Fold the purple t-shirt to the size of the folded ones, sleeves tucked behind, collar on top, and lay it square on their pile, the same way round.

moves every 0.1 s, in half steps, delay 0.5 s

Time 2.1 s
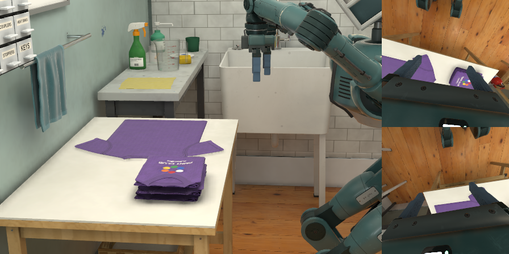C517 R567606761501600500492500400110e610564821 L549593685499600500493500400110e579551617

hold
B501498500
B505493498
B511486497
B516479495
B519474494
B522469493
B525467493
B526465493
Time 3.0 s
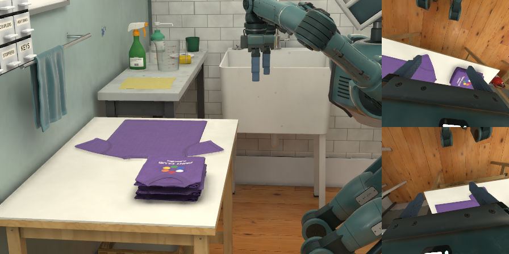C517 R566606763501600500492500400110e609564823 L548593687499600501492501400110e579551618

B525466493
B523468493
B521472494
B517476495
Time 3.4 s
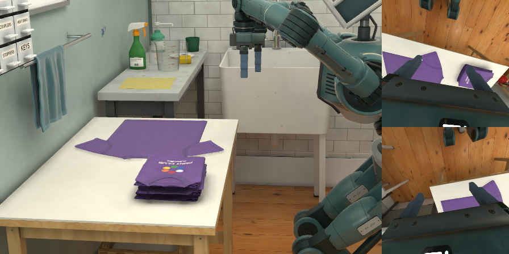C517 R559606777501600500490500401110e604564834 L540593701499600501490501400110e570551630

B513482496
B508489497
hold
hold
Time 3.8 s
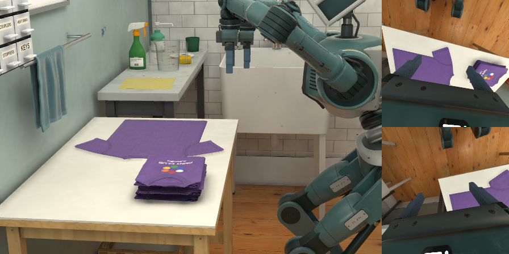C517 R551606794501600500488500401110e598564851 L530593719499600500488500401110e559551648

hold
hold
hold
R497504499500508500492 L500504500500492500492
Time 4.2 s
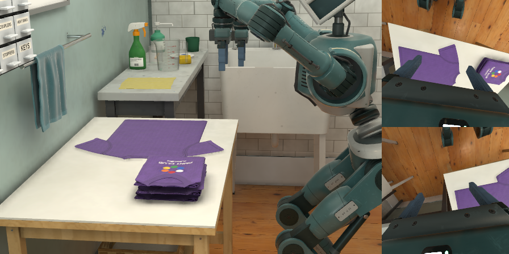C517 R548606803501600499487500401110e594564860 L526593727499600500487500401110e553551657

R492506498500516500484 L499510498500484500484
R482512496500520500500 L496518497500480500500
R476518495500522500491 L495526496500478500486
R471526493500526500500 L495536496500476500500
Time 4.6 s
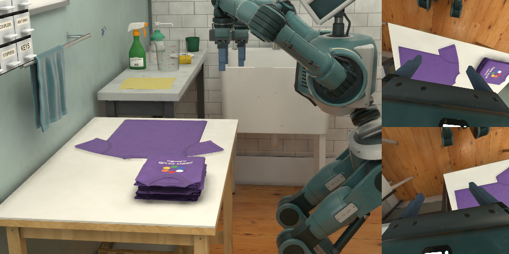C517 R548606802501600500487500401110e594564860 L526593727499600500487500401110e553551657

R464530493500528500492 L493542495500472500493
R459534493500530500500 L493546495500470500500
R457538492498532501492 L492552493500468500492e497508495
R456542490500532500500 L492556493500468500500e497508495
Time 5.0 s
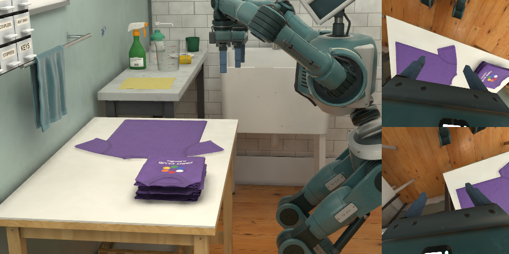C517 R546608802501600500475500403090e593564859 L526596726499600500499500400090e553551657

R453544490501534502493 L492558493500466500492
R452544488501536502500e469502478 L492562493500466500500
R453546490498536501492e469504478 L492562493500464500492
R456548490498536501500 L493562495500464500500
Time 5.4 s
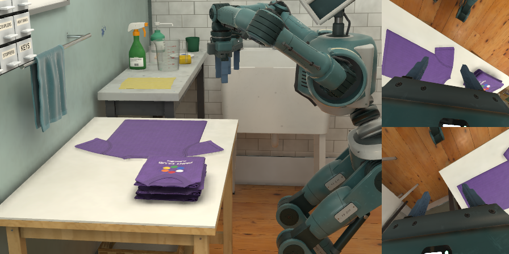C517 R538615800501600500455500411074e588564857 L524605725499600500520501402075e552553656

R458550491500538500492 L493562495500464500493
R461548492501538502500 L493562495500464500500
R464546493501536502492 L493558495500462500492
R467546493500536500500 L495556496500464500500e492510507
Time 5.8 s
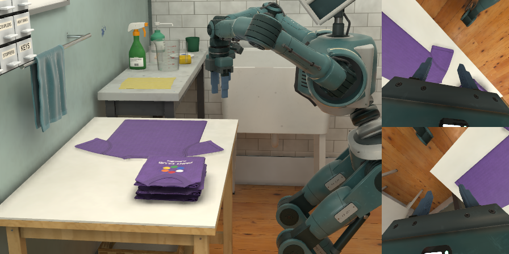C517 R528624798501600500434500425059e581565852 L522618724499600500544500410059e551556655

R469544494498536501500 L495554496500464500500
R475542496499536503500 L495550496500464500500
R479540496501534502500e481508483 L496546497500466500500
R484538495500534500500e483506482 L498544497500468500500
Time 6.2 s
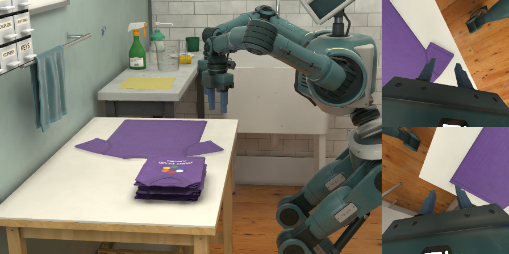C517 R519635796501600500416500446043e574568848 L521632723500600500567500425044e548560655

R486536496500532500500 L499540498500468500500
R489532497500530500500 L499536498500470500500
R490528499500528500500 L497530499501472502500
R495526498500526500500 L497528499500474500500e491516500
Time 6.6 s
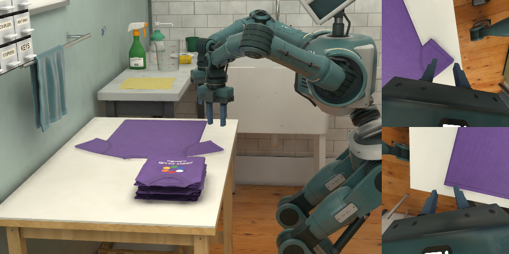C517 R513644795500600500404500470040e569572844 L520643722500600500584500446040e546562656

R497522499501524502500 L500524500500476500500e489524497
R497518499499522503500 L500518500500478500500e494518497
R498514501498518501500 L500514500500482500500e497510502
R500510500500510500500 L500510500
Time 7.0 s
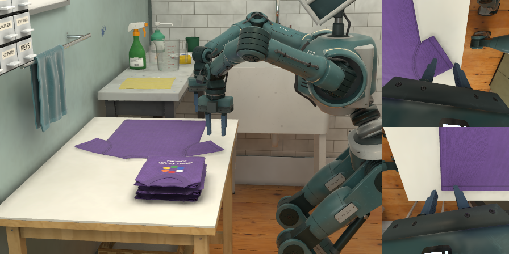C517 R510652794500600500400500494040e566574841 L519651722500600500594500467040e544565658

R500506500500504500500 L500506500
hold
hold
L500500500
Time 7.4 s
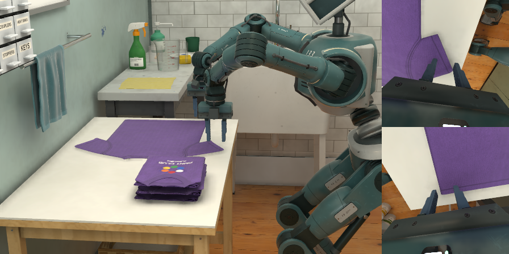C517 R510656794500600500401500511040e564575840 L519656722500600500599500483040e543569658

hold
R500500500
R500504500 L500504500
R500508500 L497508499
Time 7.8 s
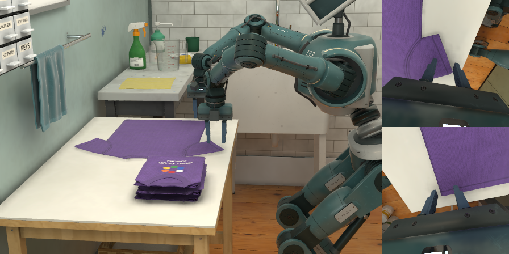C517 R510657794500600500401500514040e564576840 L519657722500600500599500486040e542569658

R498514501 L497514499
R497516499 L496516500
R497514499 L497514502
R500510500 L498510501498498501500
R500506500
hold
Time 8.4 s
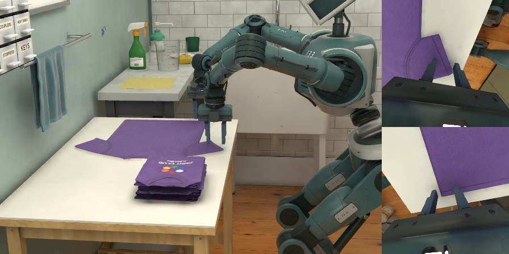C517 R510658794500600500401500514040e564576840 L519658721500600500599500486040e542570658

hold
hold
hold
hold
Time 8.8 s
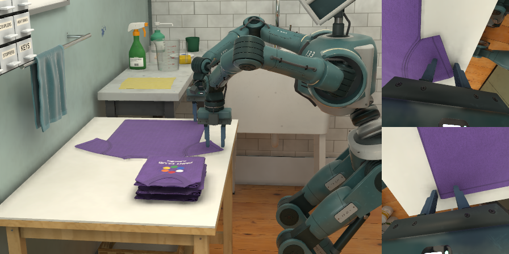C517 R509661794500600500401500514040e563578839 L518661722500600499599500486040e541571659

R500502500 L500504500
R500506500 L500506500
R500508500 L499508498
R500508500
R500506500
R500508500
R500508500501500497500
R500508500
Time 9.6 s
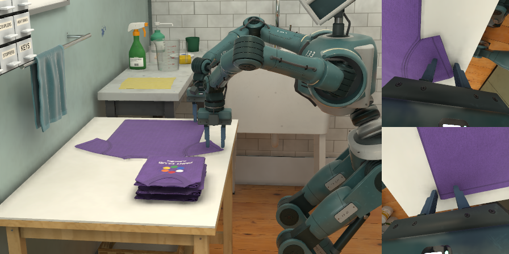C517 R509662794500600500401500514040e563578839 L518661722500600499599500486040e541571660

hold
hold
hold
R500508500500500500496 L500506500500500500495
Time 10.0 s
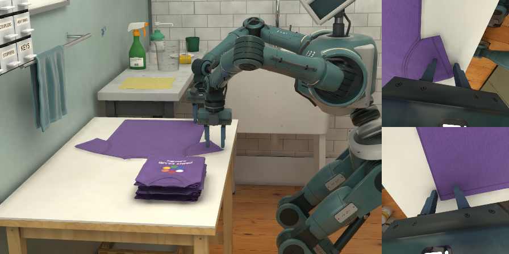C517 R509663794499600500401499514039e563579839 L518661722499600500599500486040e541571660

hold
hold
hold
R503508501500500496496 L501508497501500497496
hold
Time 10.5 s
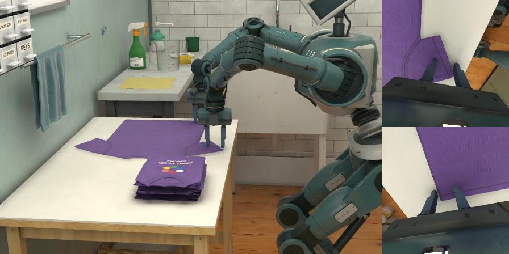C517 R509663794500600500401500514039e562579839 L518661722499600500599501486039e541571660

hold
R503508501 L502506499
R503508501499500498496 L502506499500500500496
hold
L500508500
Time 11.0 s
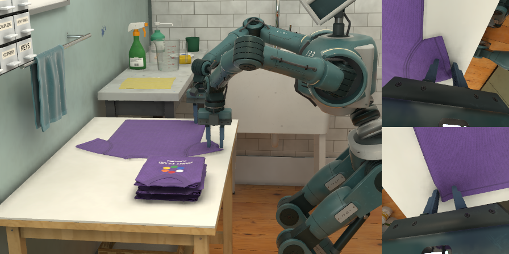C517 R509663794499600500401499514032e562579839 L518661722499600500599501486031e541571659

L500508500499500498500
R503508501501500497495 L500506500499500498496
hold
hold
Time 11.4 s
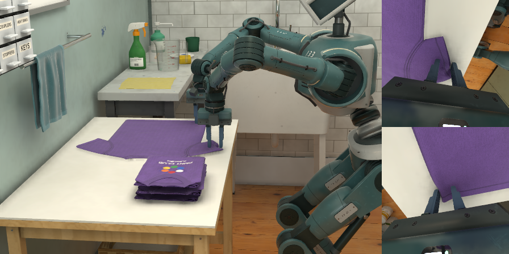C517 R509663794499600500401499514028e562579839 L518661722499600500599501486028e541572659

L502508499
R503508501499500498496 L502508499500500500496
hold
L501506497
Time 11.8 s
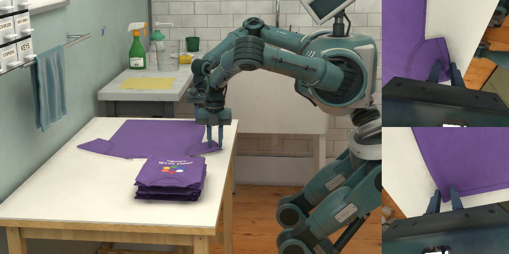C517 R509663794499600500401499514023e562579839 L518661722499600500599501486024e541572659

R503510501501500497500
R503508501501500497496 L500508500499500498496
hold
L502506499
R503510501
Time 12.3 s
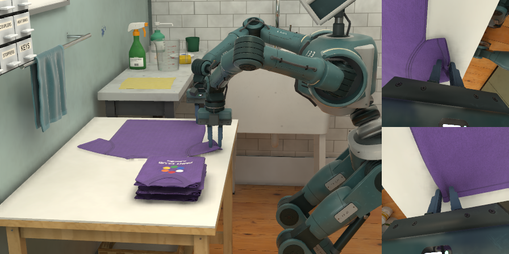C517 R509663794499600500401499514019e563579839 L518661722499600500599501486020e541571659

R503510501501500497496 L502508499502500499495
R503508501
L500506500499502498500
hold
R503508501499500498496 L502508499499500498497
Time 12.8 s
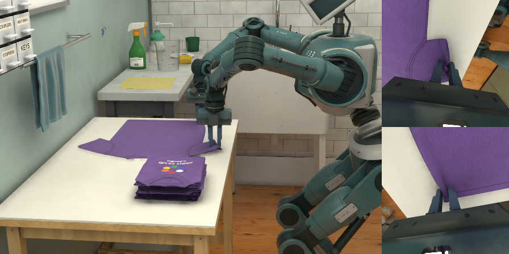C517 R509663794499600500401499514015e562579839 L518661722499600500599501487016e541571659

L502508499500500500497
hold
L502506499499500498497
R503510501
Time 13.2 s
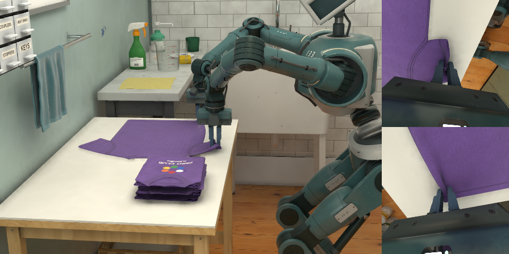C517 R509663794499600500401499514012e562579839 L518661722499600500599501486011e541572659

hold
R503508501 L500508500
hold
hold
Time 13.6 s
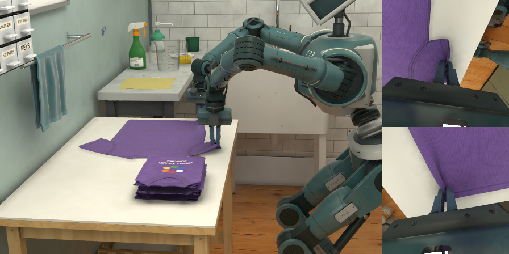C517 R509663794499600500401499514007e562579839 L518661722499600500599501486007e541572659

hold
hold
R503510501 L502506499
hold
R503508501501500497495
hold
L500508500
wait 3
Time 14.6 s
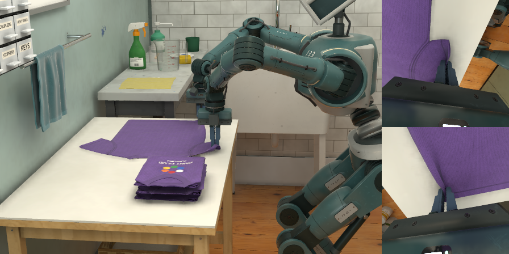C517 R509663794499600500401499514007e562579839 L518661722499600499599501486003e541572660

hold
L502506499
R503506501 L502504499
R507504501 L503502498
R509502500 L508498498
R512500500 L512494498
R515496498 L515492498
R520494498 L519490496
R524492498 L523490496
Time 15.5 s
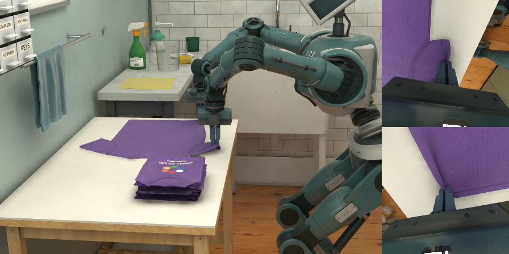C517 R509663794500600500401500514003e562579839 L518661722499600499599501486003e541572659

R530492497 L530490497
R536492494 L535492497
R540494494 L540492494
R545496495 L544494493
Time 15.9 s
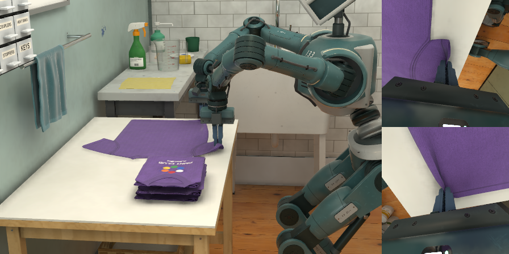C517 R512662794500600500401500514003e563578840 L521660721500600499599500486003e542571658

R549496493 L549494493
R549496493e517484514 L552496491e511484491
R549498493e516484512 L551496492e509484492
R549498493500500500500 L549498493e508488493
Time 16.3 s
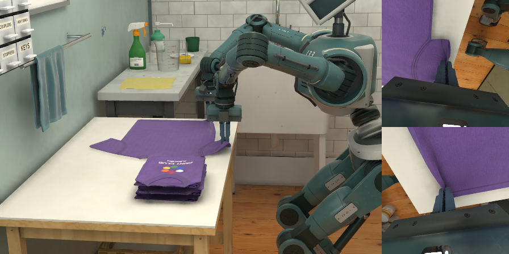C517 R519660793500600500401500514003e566576842 L528658720500600499599500486003e543568656

R544500493 L544500493e506490494
R538500495 L538500495
R528500496 L526500497
R518502499 L517500497
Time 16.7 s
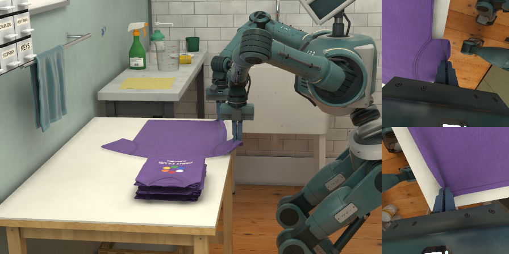C517 R529659791500600500401500514003e570574846 L538657719499600499599500486003e546566654

hold
R502500499 L504500500
hold
L500500500
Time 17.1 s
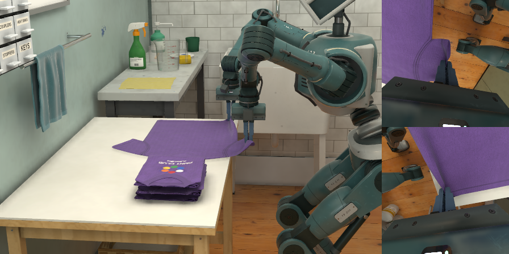C517 R538659790500600500401500514003e572571848 L547657717500600500599500486003e547564653

hold
hold
hold
R500498500499500498500 L500494500501500497500
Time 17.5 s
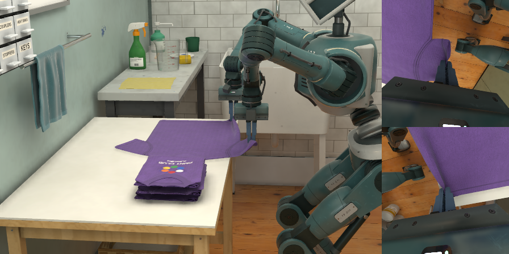C517 R539659790500600500401500514003e573571849 L549657717500600499599500486003e547563653

R500496500500500496500 L498486501
R498494501500500496500 L497480502500500496500
R498492501499500494500 L496478500
R498492501499500494500 L494476501500500496500
R497492499499500494500 L491476500499500494500
R496492500499500494500 L488474502499500494500
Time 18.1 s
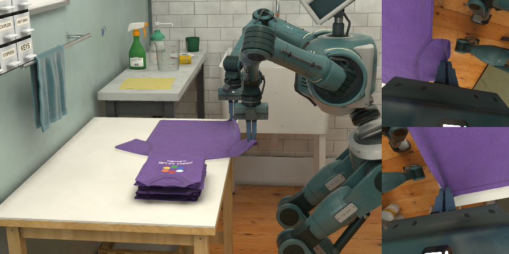C517 R539659790501600500401501514003e573571848 L548656717501600500599499486003e547563653

R496492500500500491500 L485474502499500494500
R494492501500500491500 L481474504499500494500
R494492501500500491500 L477474504499500494500
R491490500498500492500 L474474503499500494500
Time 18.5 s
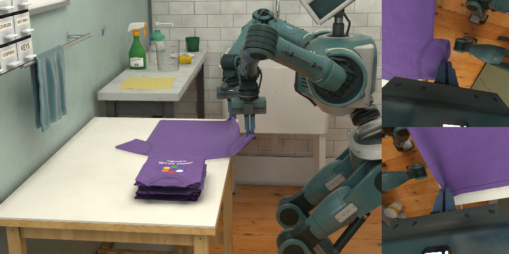C517 R539657790505600499401505514003e573571848 L547651717504600500599496486003e549562651

R489490501498500492500 L470474503498500492500e499494507
R488492502500500491500 L466476505498500492500
R488494502499500489500 L463478507499500494500
R485494502499500489500 L460482506501500493500
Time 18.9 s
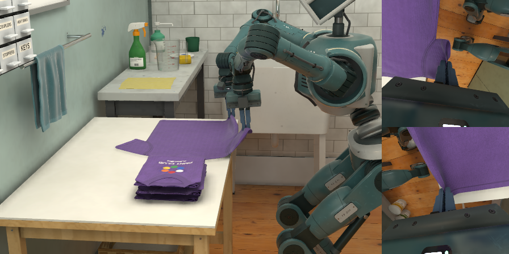C517 R538656790511599499402511514003e572572848 L544645718508600499599491486003e550562650

R485494502499500489500 L456484507500500491500
R483496503499500489500 L451486507498500492500
R483496503500500491500 L449490508498500492500
R481498504500500491500 L449494508499500494500
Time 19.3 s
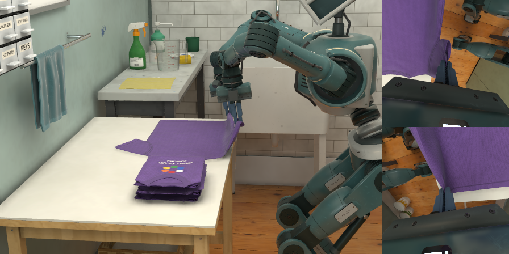C517 R535654791517598498403518514003e571572846 L537640719514599498598486486003e549561651

R481498504499500489500 L449498508499500494500
R481500504499500489500 L447500507499500494500e481512536
R482502501499500489500 L447504507500500491500e480514539
R480502502499500489500 L447508507500500491500
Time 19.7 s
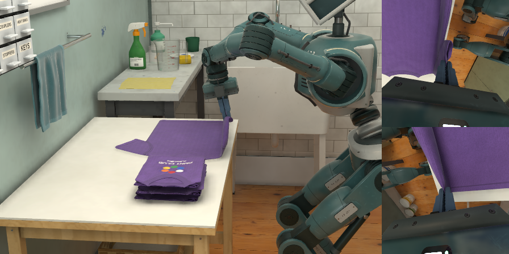C517 R532653791525597497404525513003e568574844 L527636720520598497597480486003e546563655

R481504504499500489500 L449512508498500492500
R484506504500500491500 L452516508499500494500
R485506502498500492500 L454518507499500494500
R487506501497500490500 L457520506499500494500
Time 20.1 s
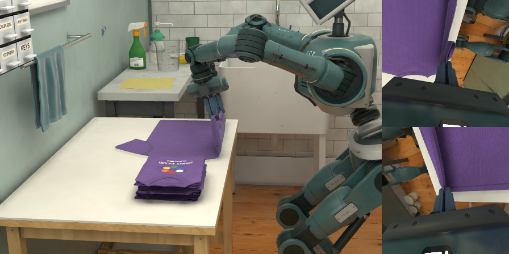C517 R528652792532595496406532513003e565576841 L516636722525597496596475487003e543566661

R488506502499500489500 L459522505499500494500
R488508502500500491500 L463526504499500494500
R489508501500500491500 L468526504499500494500
R489510501500500491500 L472528504499500494500
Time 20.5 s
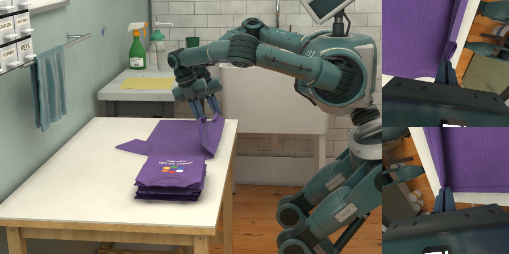C517 R524653792539592495409539513003e561579837 L506638723531595496594468487003e538571670

R491510500500500491500 L477528504499500494500
R494508501498500492500 L481528504499500494500
R494508501499500494500 L483528503499500494500
R494508501499500494500 L485528502499500494500
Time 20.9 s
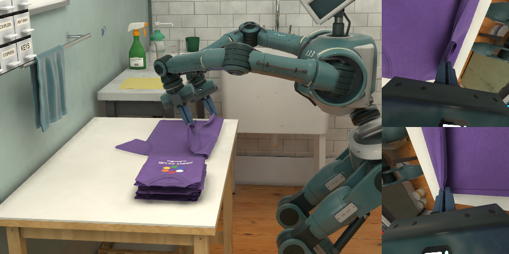C517 R521655792545589494412546512003e558582834 L497643724536593495592463487003e535579679

R496510500501500493500 L489526501
R498508501501500493500 L492524502498500497500
R500506500499500494500 L494522501498500497500
R500508500499500494500 L497520502500502496500
